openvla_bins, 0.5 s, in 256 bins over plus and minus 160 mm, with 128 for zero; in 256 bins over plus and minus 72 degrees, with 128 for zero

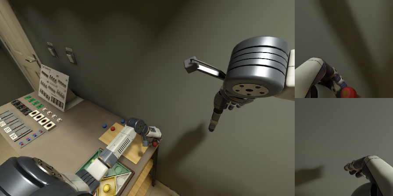R 211 51 392, 0 78 62, 59 -50 64, 96, tips 15 -12 123, 21 106 124, 4 106 125, -13 107 122, -28 104 102. L 45 276 792, 0 78 62, -94 21 -25, 12, tips 15 -28 124, 15 -66 125, 6 -44 71, -10 -40 63, -21 -39 57. Base. Camera 751, 0 -78 -62

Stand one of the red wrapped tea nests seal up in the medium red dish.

128 128 128 128 128 128 255 128 128 128 128 128 128 128 128 128 128 128 128 128 128 128 81 146 70 128 120 122 0 129 139 134 126 118 134 128 128 124 128 128 124 128 127 126 128 128 128
